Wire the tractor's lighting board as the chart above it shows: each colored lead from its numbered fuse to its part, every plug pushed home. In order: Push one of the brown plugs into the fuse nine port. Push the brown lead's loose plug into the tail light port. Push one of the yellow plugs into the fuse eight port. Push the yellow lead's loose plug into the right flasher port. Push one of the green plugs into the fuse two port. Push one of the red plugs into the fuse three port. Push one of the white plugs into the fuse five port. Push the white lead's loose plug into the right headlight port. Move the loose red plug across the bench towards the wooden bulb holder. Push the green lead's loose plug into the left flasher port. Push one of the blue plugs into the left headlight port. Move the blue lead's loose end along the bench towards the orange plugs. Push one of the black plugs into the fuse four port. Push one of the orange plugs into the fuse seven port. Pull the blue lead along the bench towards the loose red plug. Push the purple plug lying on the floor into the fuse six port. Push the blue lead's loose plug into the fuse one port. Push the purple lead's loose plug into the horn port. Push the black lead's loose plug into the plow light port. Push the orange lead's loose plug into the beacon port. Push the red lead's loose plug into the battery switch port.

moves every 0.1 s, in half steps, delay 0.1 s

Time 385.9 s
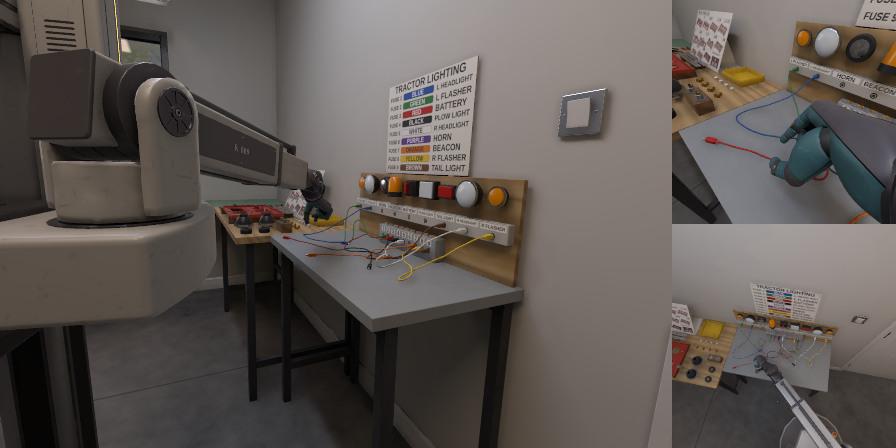C509 R479548549467585541568491573011t515527622i515568623m507537586r491532578l482532570e471506485

B506478500
hold
hold
hold
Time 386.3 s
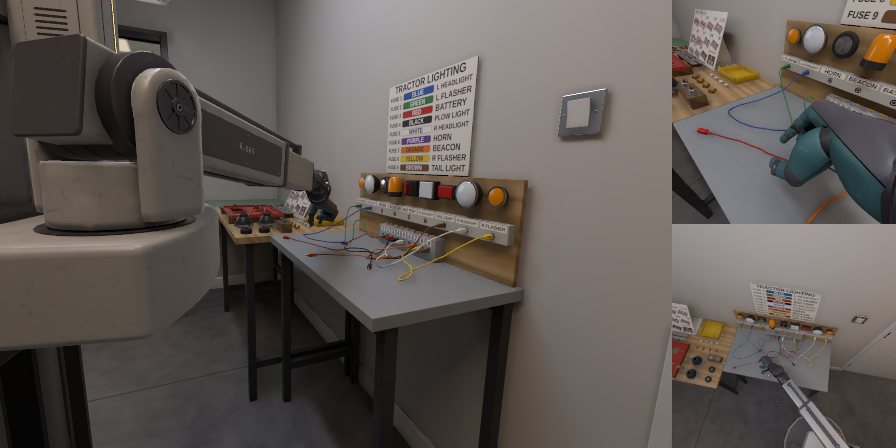C509 R482548542467585541568491573011t515527622i515568623m507537586r491532578l482532570e476506476

hold
hold
Rt500497500i500503500
Rt500494500i500506500
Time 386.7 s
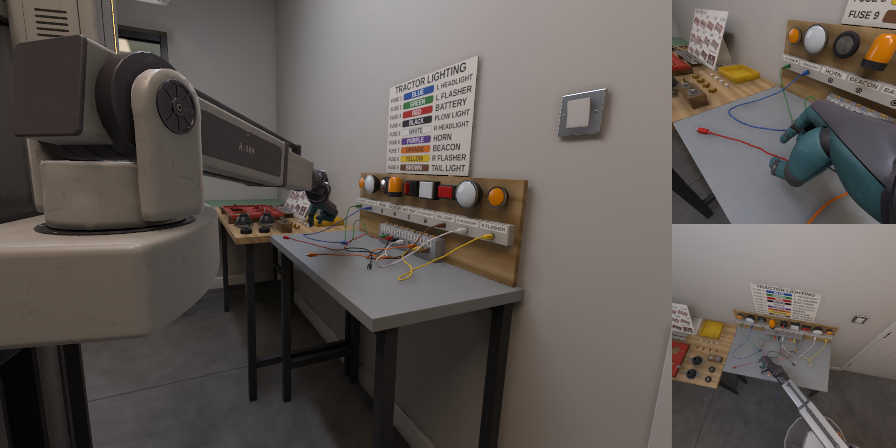C509 R482548542467585541568491573011t515527622i515568623m507537586r491532578l482532570e476506476

Rt500491500i500509500
Rt500489500i500511500
Rt500489500i500511500
Rt500488500i500511499
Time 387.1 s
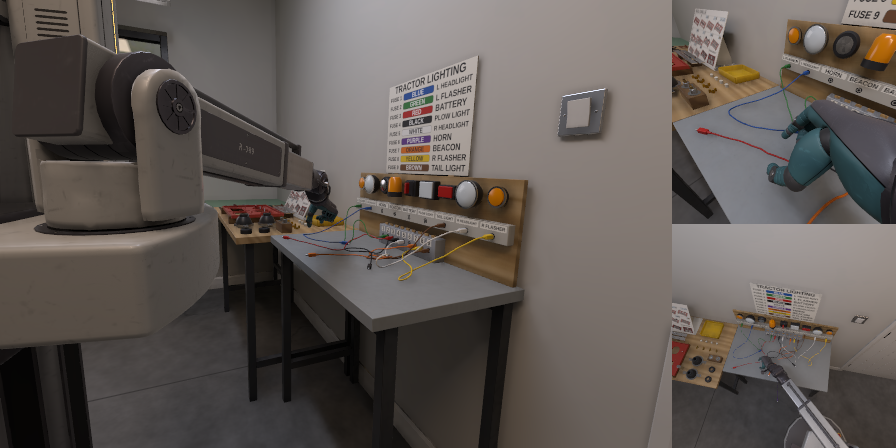C509 R482548543467585541568491573027t515516622i515579623m507537586r491532578l482532570e476506476

Rt500489500i500511499
Rt500489500i500511498
Rt500489500i500510498
Rt500498500i500499500
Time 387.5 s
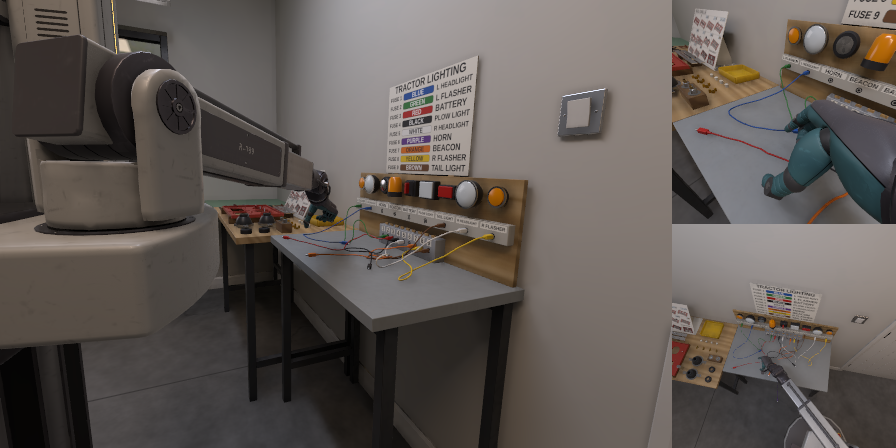C509 R482548543467585541568491573048t515502622i515593621m507537586r491532578l482532570e476506476

R489494495500496500500t500508500i500492502
R473488486500490500500t500512500i500490502
R450480477501484503500t501511500i500491501
R431474469501480503500t501508500i500491501
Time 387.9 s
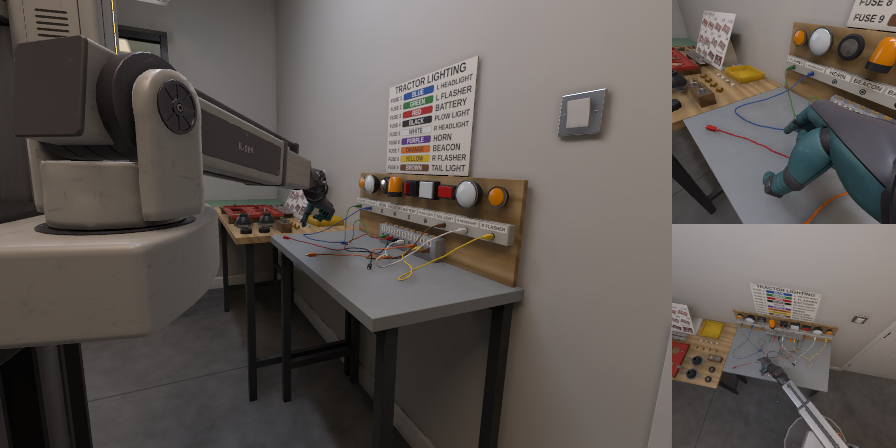C509 R476546540464585539563491577036t515510622i515585623m507537586r491532578l482532570e473504473

R414472462501476503500t500506500i500490500
R406474459501474503500t500504500i500490500
R400476458499472504500t500505500i500491500
R399482456498472503500t500506500
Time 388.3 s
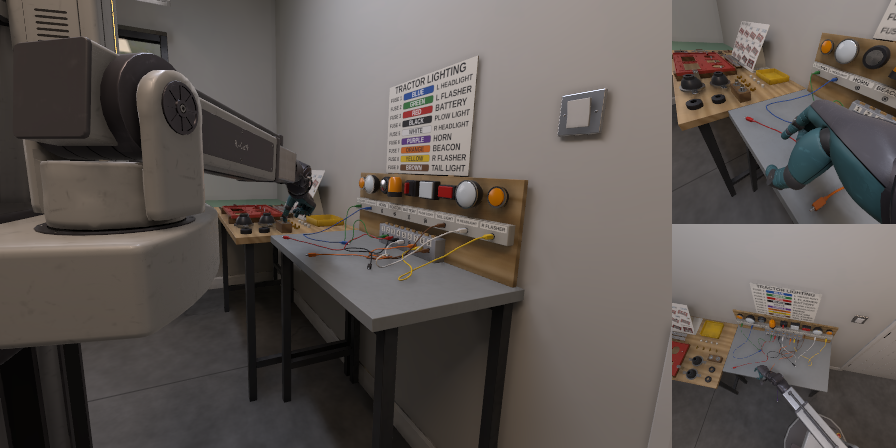C509 R456541531457584532548492587023t515517622i515573623m507537586r491532578l482532570e463500465

R399488456499472504500t500507500i500495500
R399492456499472504500t500507500
R400496455499472504500t500499499i500495499
R399502452499470504500t500506498i501489498m500499498r500499497l501500499
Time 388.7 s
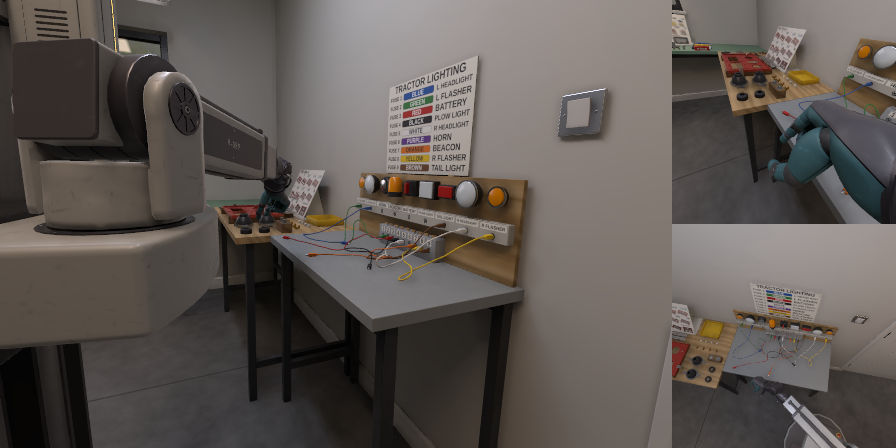C509 R434539521450584522530493595014t515524622i515567623m507537586r491532578l482532570e451498458

R402512451499468504500t500502500i500501500m500500501r500499500l500500501
R404522453499466504500t500502500i500502500m500500501
R411536453499464504500t501509498i501494499m500499498r500499498l501500499
R419548451499460504500t502518494i503481495m500498496r501499496l502499496
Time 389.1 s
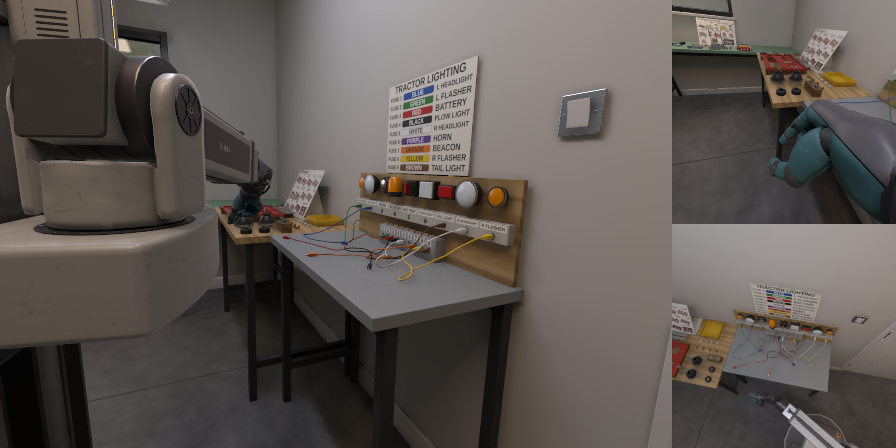C509 R416543512445583511511493599010t515526621i515566622m507536587r491531578l482532570e444500454

R434566454499460504500t502518494i503482495m500498496
R450580460499460504500t499493503i498512502m500501503r500501502l500501503
R468594466499464504500r499501502l499502504
R483602471498470503500r499501502
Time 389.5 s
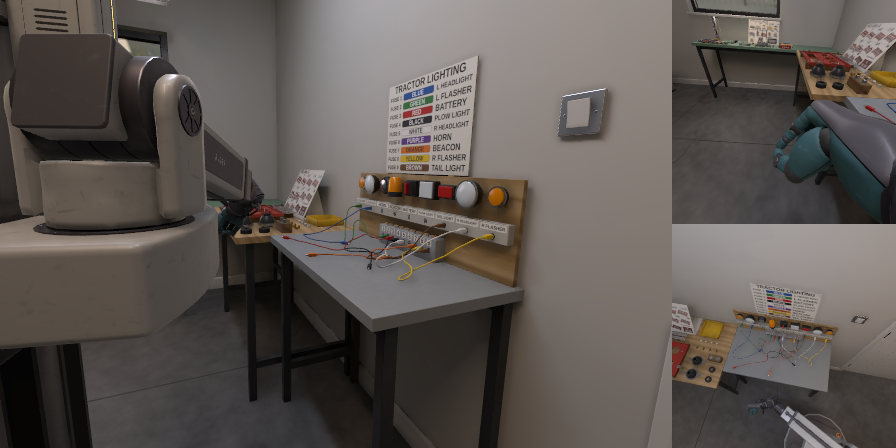C509 R402560501442581493480493598003t516532621i516563622m507536586r491531578l482532569e440516454

R497608476499480502500
R505610482
R510602485
R512582489
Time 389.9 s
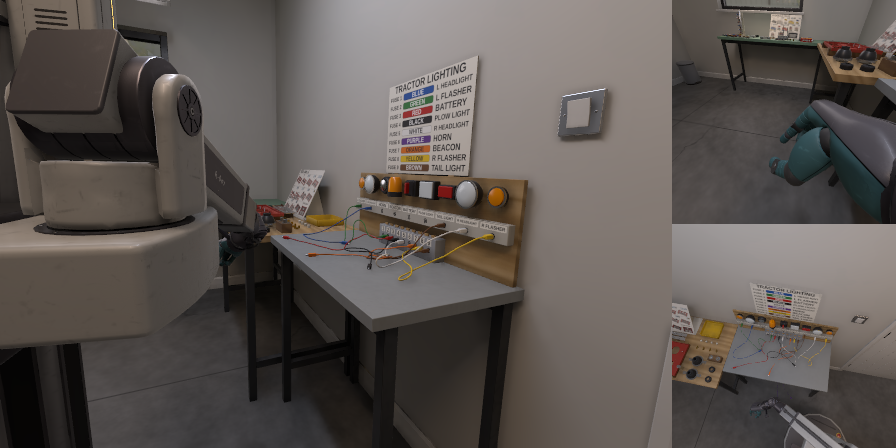C509 R402583497442580488471493595011t515527622i515568623m507536587r491531578l482533570e442536455

R509548494
hold
hold
hold
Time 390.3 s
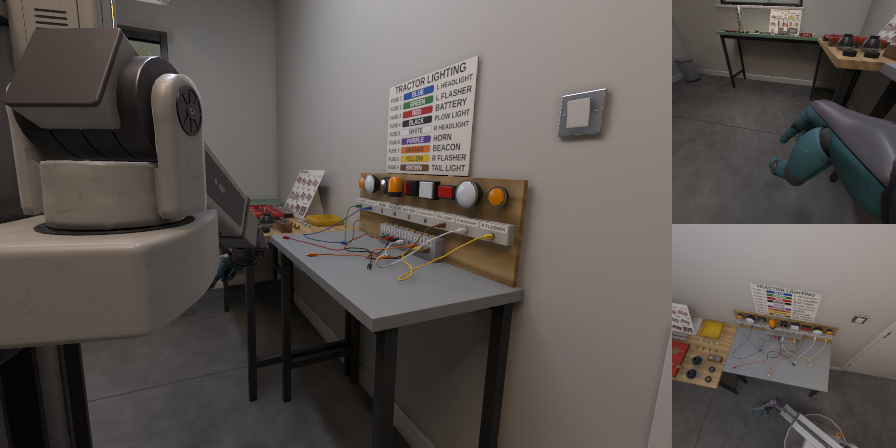C509 R403589497442581488471493596011t515527622i515568623m507536587r491531578l482533570e442541455

hold
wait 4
R503498499 B500500501
R510498500 B500500503
R514498500500502500500 B500500506
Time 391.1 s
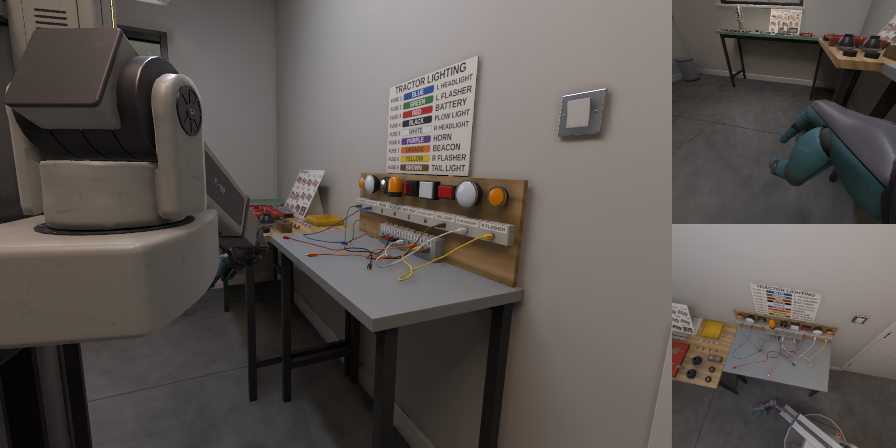C509 R403589497442581488471494595011t515527622i515568623m507536587r491531578l482533570e442541455

R513498499 B500500506
R507498500500502500500
hold
hold
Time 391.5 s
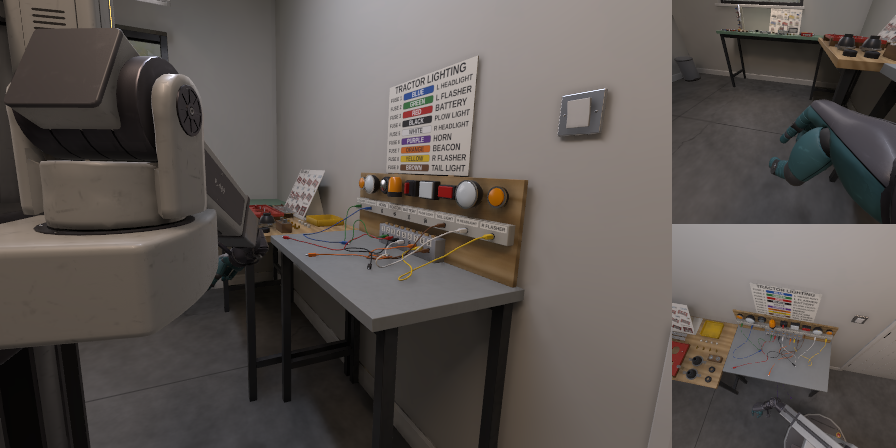C509 R403589497442581488471494596011t515527622i515568623m507536587r491531578l482533570e442541455

hold
R501500498
R501504498e498508499
R503512499e499514502
R503520499e499522502
R501524498e499528502
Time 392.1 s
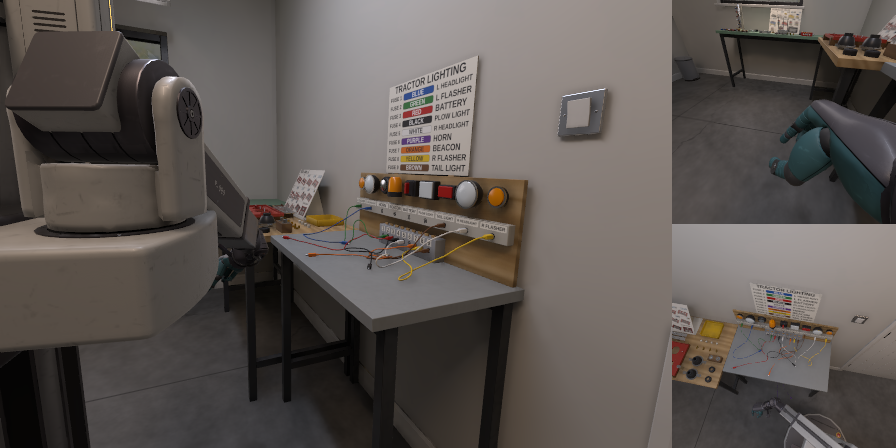C509 R403591497442581488471494596011t515527622i515568623m507536587r491531578l482533570e442544455

R501530498e498534499
R501536498e499540502
R503542499e499544502
R501498498e500502500
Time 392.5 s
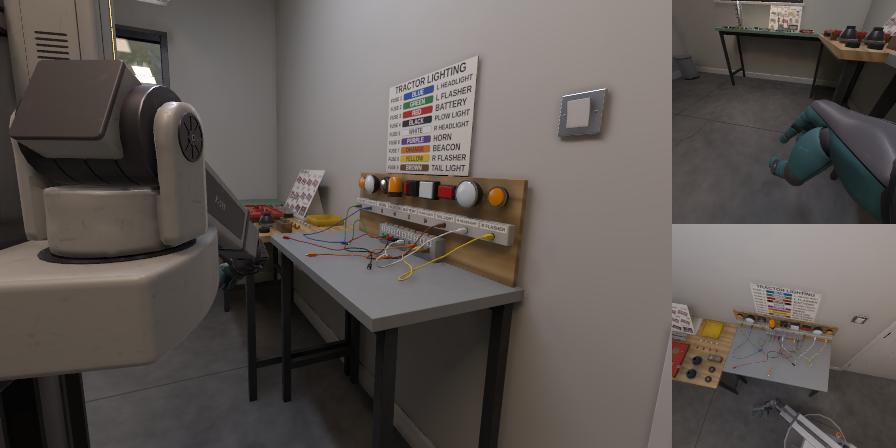C509 R403598497442581488471494596011t515527622i515568623m507536587r491531578l482533570e442549455

Re500480500
hold
hold
hold
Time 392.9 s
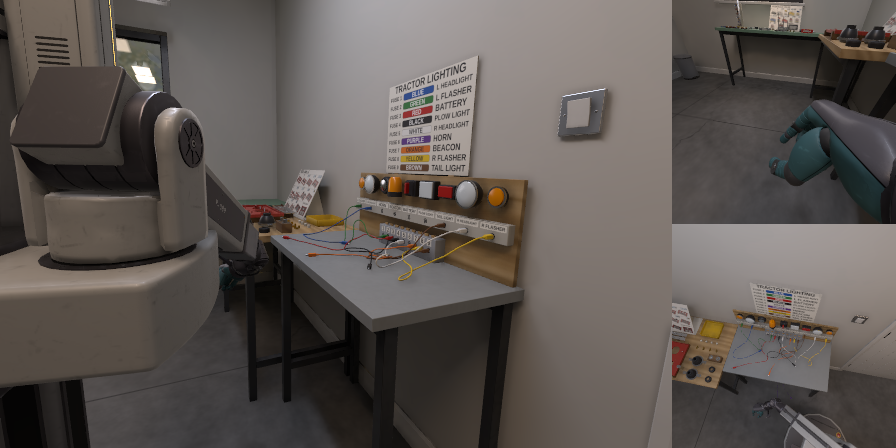C509 R403597497442581488471494596011t515527622i515568623m507536587r491531578l482533570e442549455

R503494499
R503470499
R501442498
R501424498
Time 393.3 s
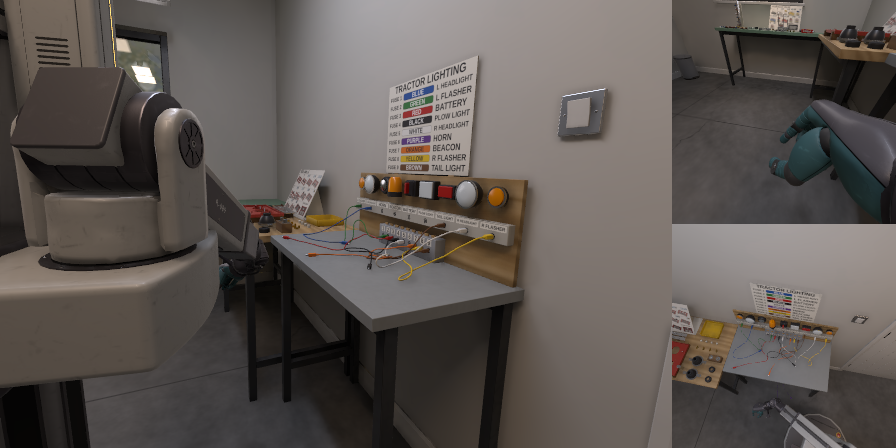C509 R403595497442581488471494596011t515527622i515568623m507536587r491531578l482533570e442547455

R501420498
R501432498
R501448498
R502472501
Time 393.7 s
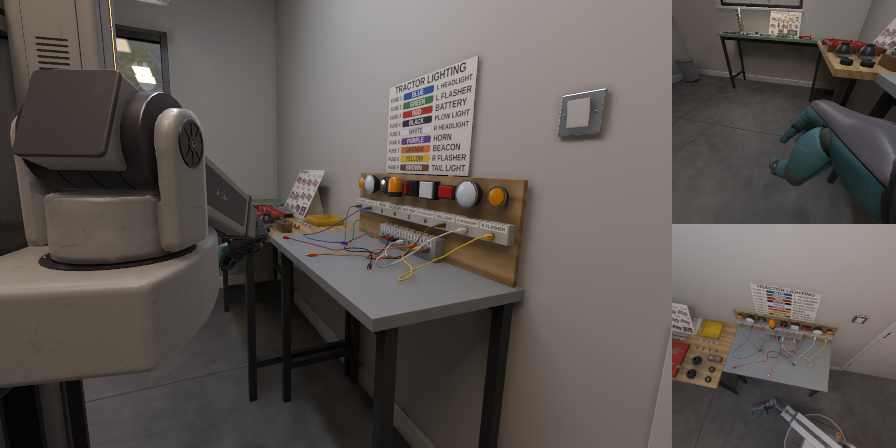C509 R403579497443581488471494596011t515527622i515568623m507536587r491531578l482533570e442532454

hold
hold
hold
hold
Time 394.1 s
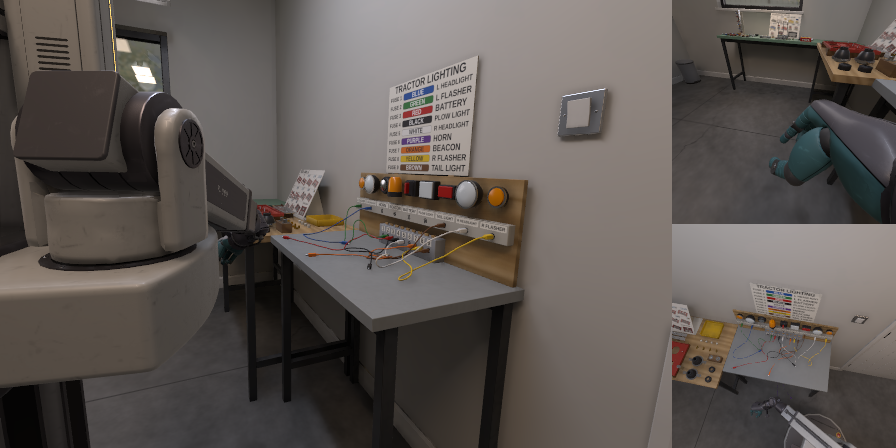C509 R403576497443581488471494596011t515527622i515568623m507536587r491531578l482533570e442531454

R506498499 B500500501
R510498500500502500500 B500500503
R513498499 B500500505
R518498498500504500500 B500500508
R524498500 B500500510
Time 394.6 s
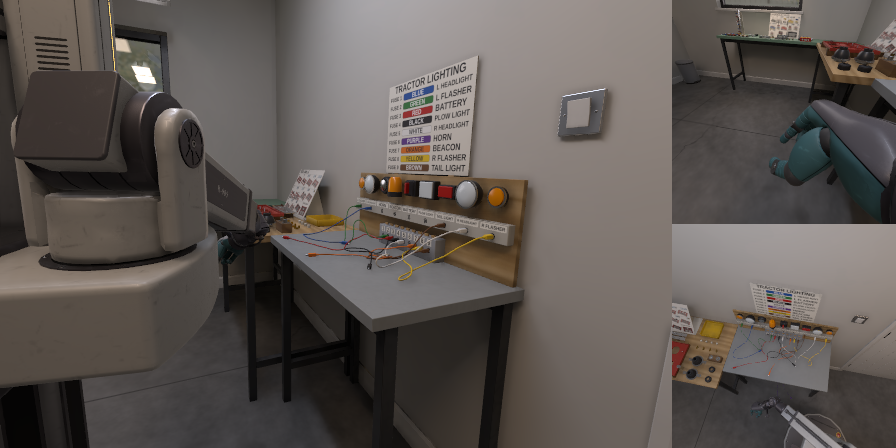C509 R403576497443581488471494596011t515527622i515568623m507536587r491531578l482533570e442531454

R528498502500504500500 B500500512
R530500502500506500500 B500500514
R533500501500508500500 B500500516
R538498502500508500500 B500500517
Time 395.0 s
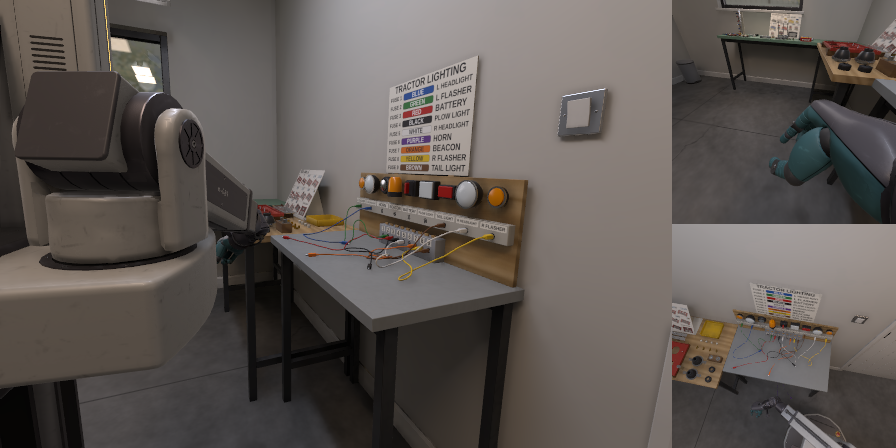C509 R403576497443581488471494596011t515527622i515568623m507536587r491531578l482533570e442531454

R542498502500508500500 B500500519
R545498502500508500500 B500500520
R547500503500508500500 B500500521
R549500503500508500500 B500500523
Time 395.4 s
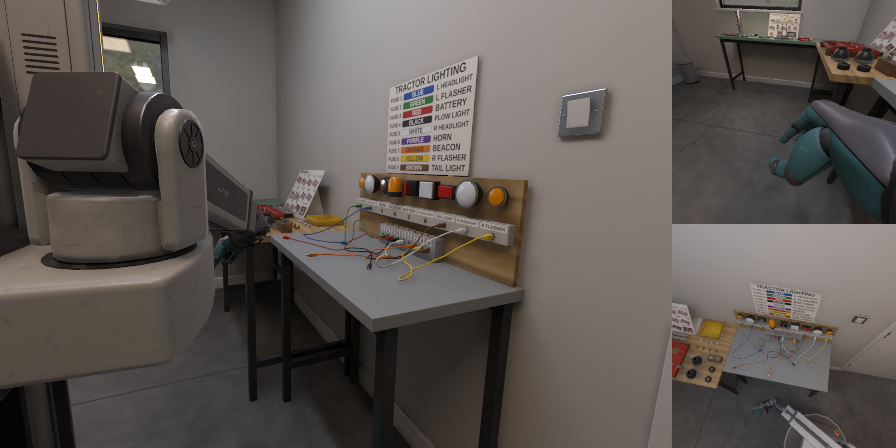C509 R404576497442581488472494596011t515527622i515568623m507536587r491531578l482533570e443531454

R550498501500510500500 B500500524
R552498502500510500500 B500500524
R551498504500510500500 B500500524
R551500504500510500500 B500500524
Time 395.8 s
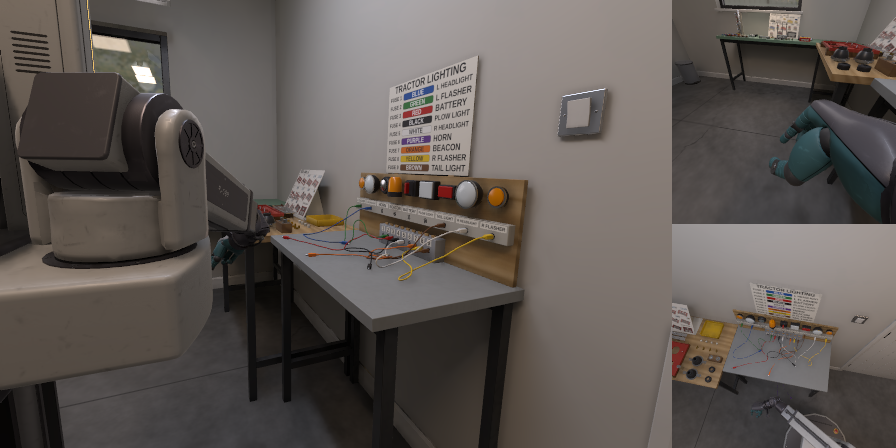C509 R404576497442581488472494596011t515527622i515568623m507536587r491531578l482533570e442531454

R552500502501510498500 B500500524
R552498502501510498500 B500500524
R552498502500508500500 B500500524
R549498503500508500500 B500500523
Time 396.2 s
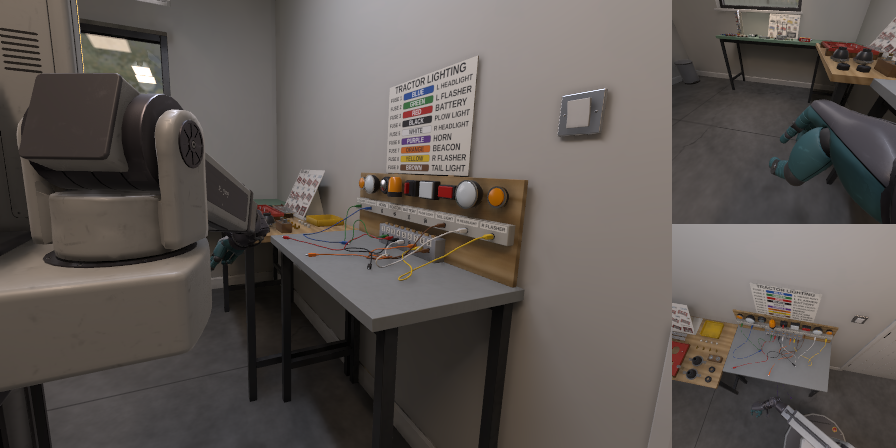C509 R404576497442581489472494596011t515527622i515568623m507536587r491531578l482533570e442531454

R547500503500508500500 B500500522
R544500504500508500500 B500500521
R542500502500508500500 B500500519
R538498502500508500500 B500500517
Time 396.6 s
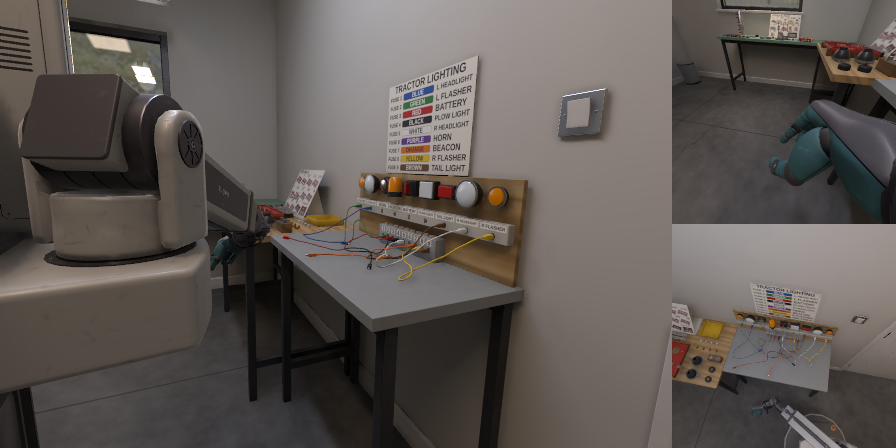C509 R403576497442581488471494596011t515527622i515568623m507536587r491531578l482533570e442531454

R535498502500506500500 B500500516
R532498503500506500500 B500500515
R528500502500506500500 B500500513
R522500500 B500500511
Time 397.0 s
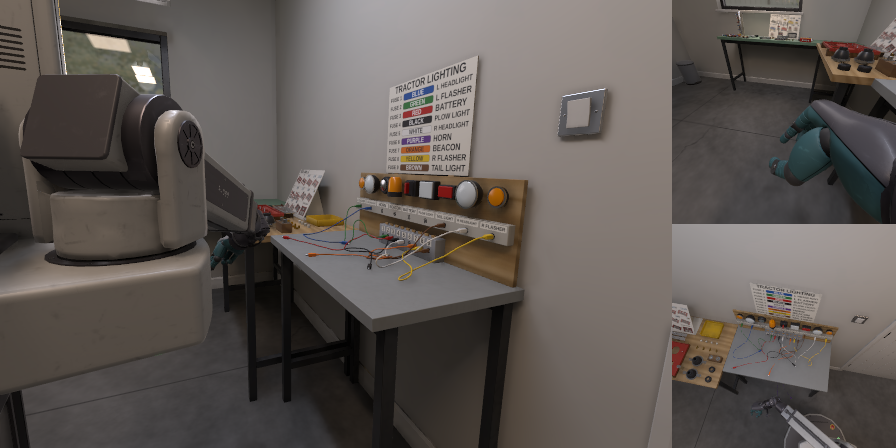C509 R404576497442581488471494596011t515527622i515568623m507536587r491531578l482533570e442531454

R519498501500502500500 B500500508
R514498500500502500500 B500500506
R510500500 B500500504
hold
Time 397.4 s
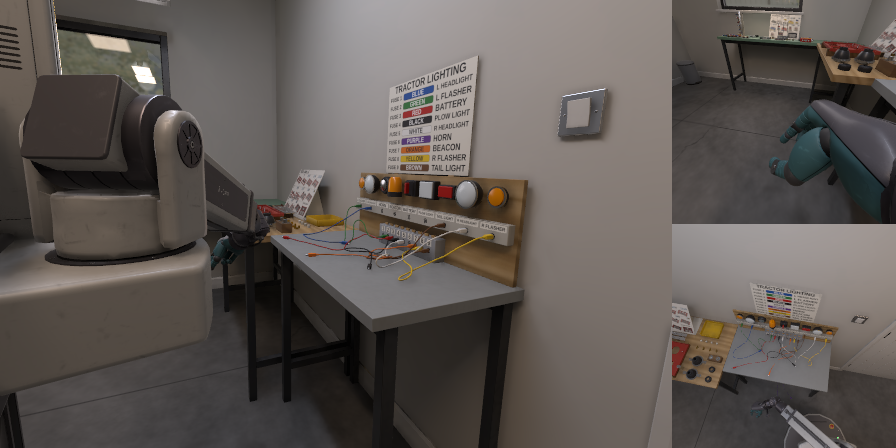C509 R403576497442581488471494596011t515527622i515568623m507536587r491531578l482533570e442531454

hold
hold
R503500499
R503504499
R503512499e500514500
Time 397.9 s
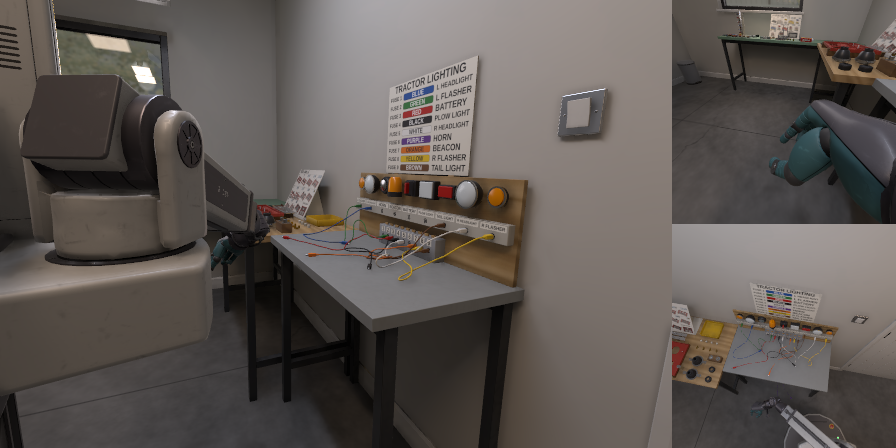C509 R403577497442581488471494595011t515527622i515568623m507536587r491531578l482533570e442532454

R503518499e497520501
R503524499e500526500
R500530500e499532502
R500538500e499540502
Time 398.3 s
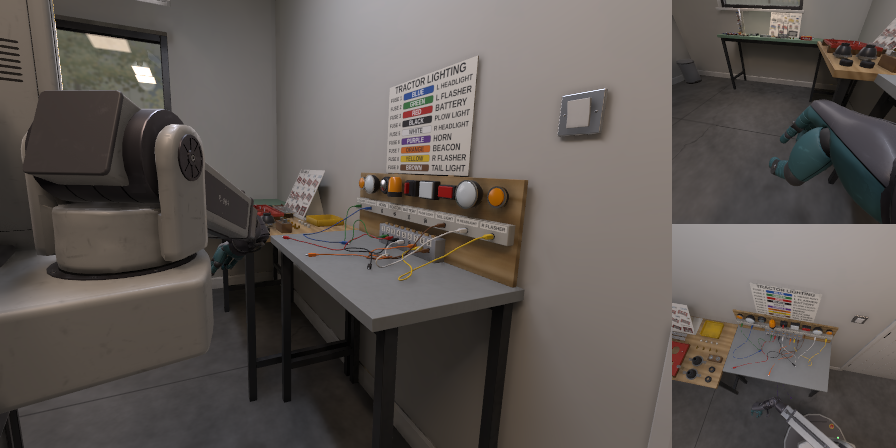C509 R403582497442581488471494595011t515527622i515568623m507536587r491531578l482533570e442537454

R503544499e500546500
R503548499e502548501
R503554499e499554502
R503552499e499552502
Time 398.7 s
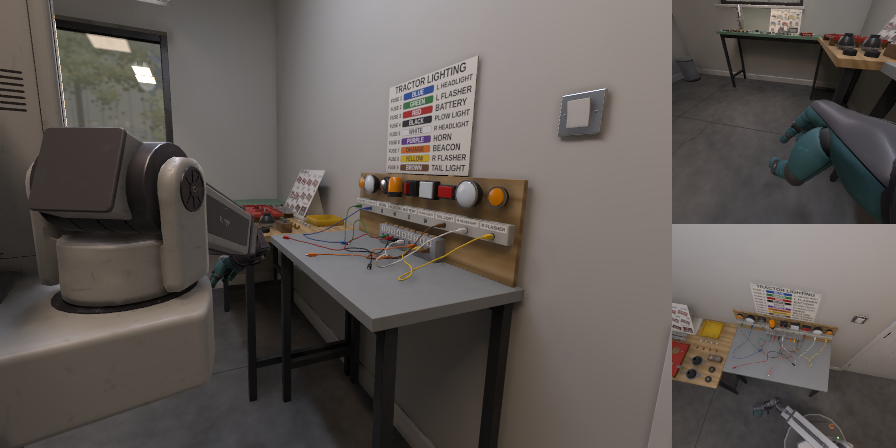C509 R403591497442581488471494595011t515527622i515568623m507536587r491531578l482533570e442545454

R503548499e498550499
R501544498e500544500
R500538500e497540501
R500538500e499540502
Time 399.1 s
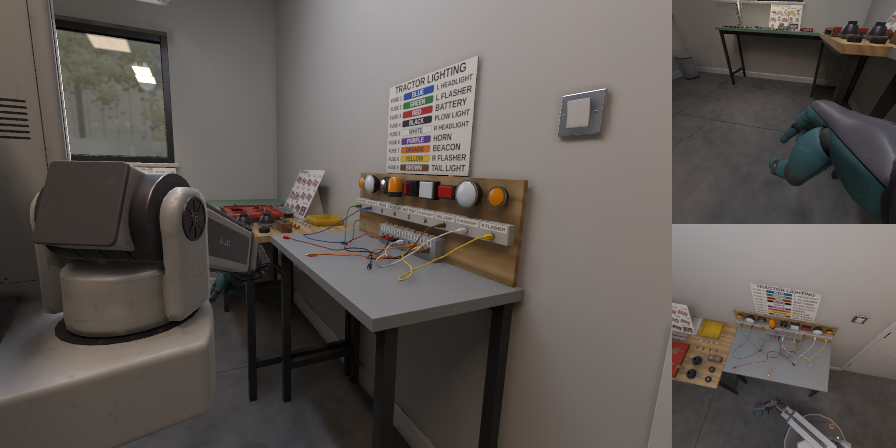C509 R403602497442581488471494595011t515527622i515568623m507536587r491531578l482533570e442555454

R503544499e500546500
R503546499e500548500
R503546499e500548500
R501544498e500546500
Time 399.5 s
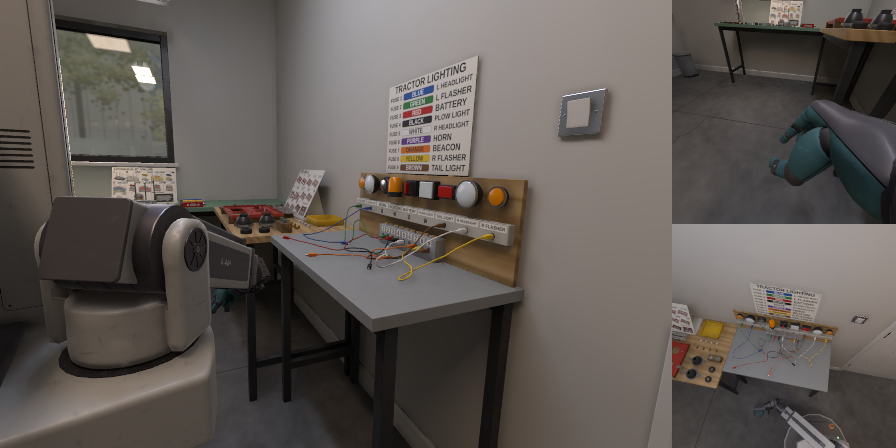C509 R403611497442581488471494595011t515527622i515568623m507536587r491531578l482533570e442565454

R503546499e499546502
R502548501e501548503
R502544501e499546502
R501544498e498546499
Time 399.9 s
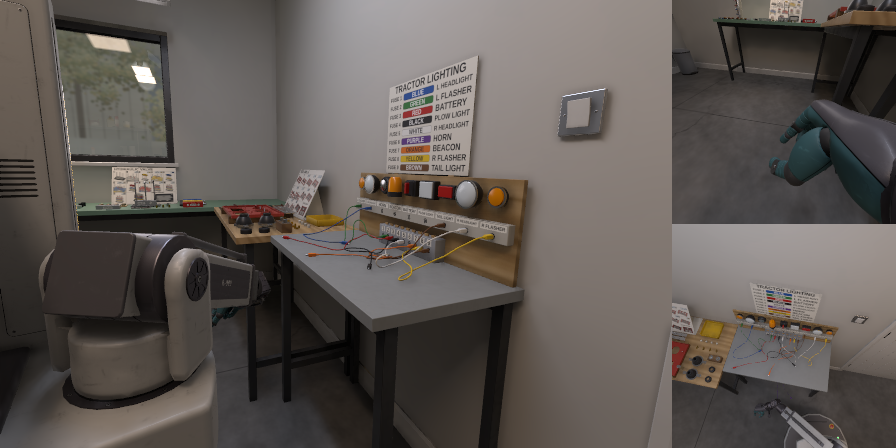C509 R403621497442581488471494595011t515527622i515568623m507536587r491531578l482533570e442575454

R501542498e498544499
R503544499e500546500
R502546501e502548501
R500544500e499546502
